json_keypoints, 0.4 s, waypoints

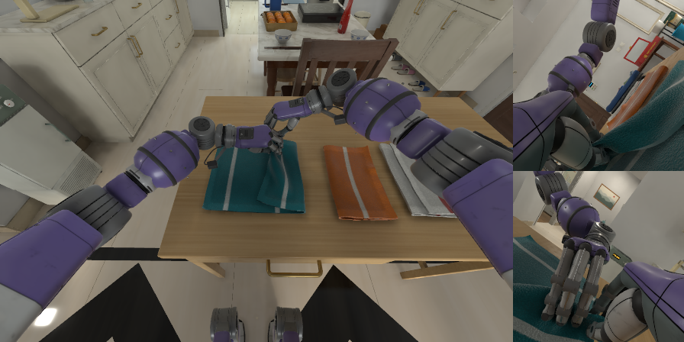R 603 -56 818, 0 34 -94, 0 94 34, 5, tips 15 36 125, 22 57 126, 4 56 126, -13 54 121. L 550 -63 805, 23 -67 -71, 22 74 -63, 0, tips 15 -40 125, 22 -50 126, 4 -49 125, -13 -47 122. Base. Head 0 54. Camera 182 0 1213, 58 0 -81, 0 -100 0
{"right": {"points": [603.1, -96.4, 931.1, 603.4, -67.6, 814.0, 603.5, -44.1, 822.4], "thumb": [15.4, 36.5, 124.6], "index": [21.5, 56.9, 126.2], "middle": [4.4, 55.9, 125.9], "ring": [-12.5, 54.5, 121.2]}, "left": {"points": [523.1, 17.0, 889.8, 552.5, -56.0, 798.7, 548.0, -70.9, 811.3], "thumb": [15.3, -39.8, 124.8], "index": [21.6, -50.5, 125.7], "middle": [4.1, -49.1, 125.3], "ring": [-12.9, -47.3, 121.9]}, "base": [0.0, 0.0, 0.000], "head": [0.000, 0.951]}

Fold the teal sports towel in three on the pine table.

{"right": {"points": [603.1, -95.4, 932.1, 603.4, -69.3, 814.0, 603.5, -40.4, 824.4], "thumb": [15.1, 34.3, 123.9], "index": [20.5, 59.1, 124.0], "middle": [3.4, 60.5, 124.3], "ring": [-12.5, 59.7, 121.2]}, "left": {"points": [523.3, 16.5, 890.5, 552.3, -56.1, 798.9, 548.2, -71.0, 811.6], "thumb": [21.3, -82.7, 99.0], "index": [18.2, -23.8, 111.5], "middle": [5.5, -36.9, 118.1], "ring": [-12.9, -47.4, 121.8]}, "base": [-0.4, 0.0, 0.000], "head": [-0.008, 0.951]}
